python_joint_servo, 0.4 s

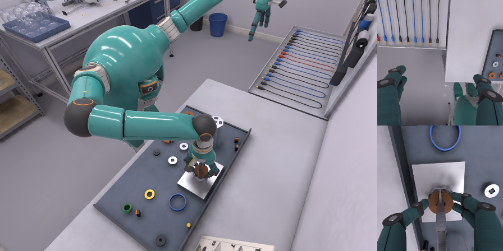R joints 130 68 -105 87 -67 77 40, 568 -240 61, -1 1 -100, -100 0 1, 41, tips 0 -29 145, 12 28 146, -12 29 146. L joints 146 84 -88 81 -66 115 -58, 485 348 301, 0 0 -100, 0 -100 0, 126, tips 0 75 145, 12 -74 147, -12 -74 147. Torso joints 394. Base. Camera 748 -564 728, -38 54 -76, 83 55 -2
right.servo_j([2.273, 1.188, -1.837, 1.527, -1.174, 1.346, 0.703])
right.gripper.move(0.041)
right.move_thumb(0.000, -0.029, 0.145)
right.move_index(0.012, 0.028, 0.146)
right.move_middle(-0.012, 0.029, 0.146)
left.servo_j([2.542, 1.466, -1.528, 1.418, -1.148, 2.010, -1.009])
left.gripper.move(0.126)
left.move_thumb(0.000, 0.075, 0.145)
left.move_index(0.012, -0.074, 0.147)
left.move_middle(-0.012, -0.074, 0.147)
torso.move(0.394)
base.move(0.000, 0.000, 0.000)

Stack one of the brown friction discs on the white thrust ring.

right.servo_j([2.272, 1.189, -1.837, 1.529, -1.176, 1.344, 0.705])
right.gripper.move(0.042)
right.move_thumb(0.000, -0.030, 0.145)
right.move_index(0.012, 0.030, 0.146)
right.move_middle(-0.012, 0.031, 0.146)
